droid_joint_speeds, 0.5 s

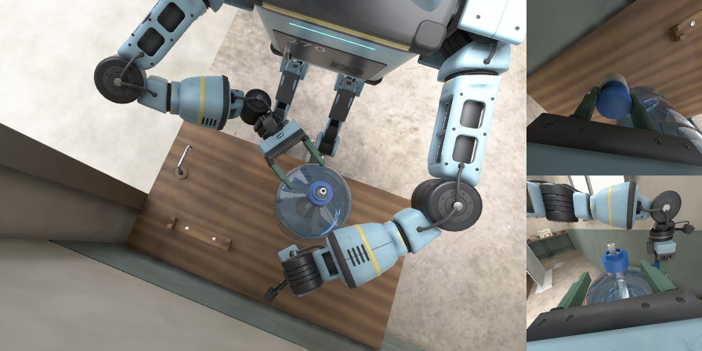R joints 99 31 -122 133 -45 -55 -73, 371 46 331, 55 83 -9, 84 -55 2, 88. L joints 100 15 -93 63 -100 78 6, 595 105 192, 1 1 -100, -69 -72 -1, 53. Torso joints 423. Base. Camera 578 15 1053, -22 -8 -97, -34 94 0

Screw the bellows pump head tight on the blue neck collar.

[-0.01, -0.08, 0.03, 0.07, 0.22, -0.22, -0.16, 0.20, 0.24, 0.14, 0.06, 0.39, 0.12, 0.24, 0.94, 0.55, -0.001, 0.000, 0.000, 0.000]
